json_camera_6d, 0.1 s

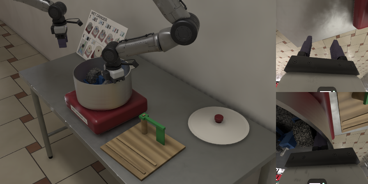R -101 -22 1489, 4 84 54, 52 45 -73, 0. L -391 -258 1745, 4 84 54, 9 54 -84, 56. Base. Camera 987, -4 -84 -55
{"right": {"position": [-0.101, -0.022, 1.489], "rotation": [0.854, -0.314, 0.416, 0.519, 0.446, -0.729], "gripper": 0.000}, "left": {"position": [-0.391, -0.258, 1.745], "rotation": [0.995, -0.088, 0.054, 0.093, 0.538, -0.838], "gripper": 0.056}, "base": [0.000, 0.000, 0.000]}

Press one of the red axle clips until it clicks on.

{"right": {"position": [-0.100, -0.020, 1.490], "rotation": [0.853, -0.315, 0.416, 0.520, 0.445, -0.729], "gripper": 0.000}, "left": {"position": [-0.391, -0.258, 1.745], "rotation": [0.995, -0.088, 0.054, 0.093, 0.539, -0.837], "gripper": 0.056}, "base": [0.000, 0.000, 0.000]}
